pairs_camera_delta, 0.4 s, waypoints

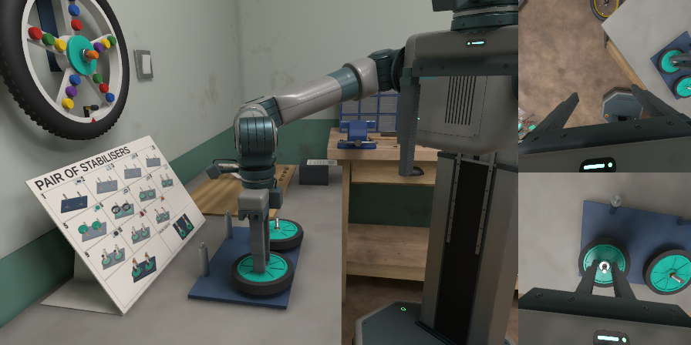R 5 180 706, 5 95 30, 23 -30 93, 33. L 250 4 420, 4 96 29, -72 -17 67, 128. Base. Camera 442, -4 -95 -29

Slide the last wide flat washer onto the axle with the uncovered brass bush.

R: position x=+0 y=-35 z=-1 rotation rx=-0.5 ry=+0.0 rz=+0.0 | L: position x=+0 y=+0 z=+0 rotation rx=-0.1 ry=+0.0 rz=+0.0 | base forward=+0 left=+0 turn_left=+0.0
